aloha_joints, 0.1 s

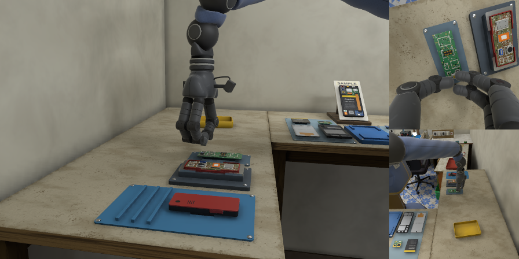R joints 126 38 -126 110 -63 24 88, 731 -205 37, -1 11 -99, 31 95 10, 0, tips 0 -12 158, 15 11 161, -15 8 159. Torso joints 462. Camera 573 552 251, 22 -95 -23, -97 -22 1
[2.191, 0.666, -2.195, 1.924, -1.102, 0.419, 1.529, 0.00, 0.000, -0.012, 0.158, 0.015, 0.011, 0.161, -0.015, 0.008, 0.159, 0.462]

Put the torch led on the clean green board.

[2.169, 0.682, -2.185, 1.924, -1.118, 0.398, 1.513, 0.00, 0.000, -0.010, 0.157, 0.015, 0.007, 0.159, -0.015, 0.009, 0.159, 0.462]
